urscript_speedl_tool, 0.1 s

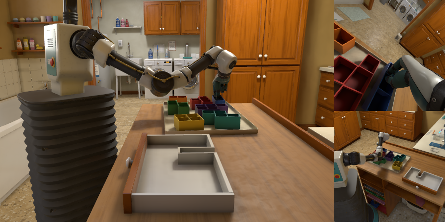R 248 272 1296, 0 100 0, -4 0 100, 0, tips 14 41 124, 19 53 126, 5 51 125, -10 40 62, -21 38 55. Base. Camera 314, 0 25 97, 100 1 0

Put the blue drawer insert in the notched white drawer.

speedl(in_tool([-0.007, -0.005, -0.049, 0.00, 0.00, 0.00]), a=5)
rq_move(255)
set_thumb([0.000, 0.000, 0.000])
set_index([0.000, 0.000, 0.000])
set_middle([0.000, 0.000, 0.000])
set_ring([0.000, 0.000, 0.000])
set_little([0.000, 0.000, 0.000])
set_base([0.000, 0.000, 0.00])
